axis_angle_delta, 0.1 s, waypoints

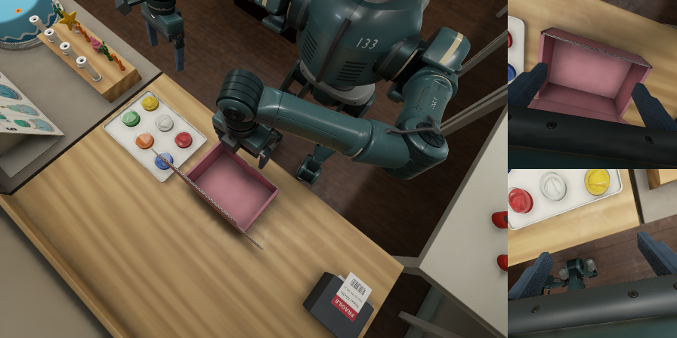R 359 -390 172, 26 -4 -97, -17 -99 0, 110. L 470 -35 191, 0 0 -100, 0 100 0, 110. Base. Camera 635 101 698, -27 -16 -95, -59 80 3

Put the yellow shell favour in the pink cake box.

right position: 0.0 0.1 0.0; rotation: -0.12 0.62 -0.78 0.5
left position: 0.0 0.0 0.0
base: 0.7 -4.1 0.2
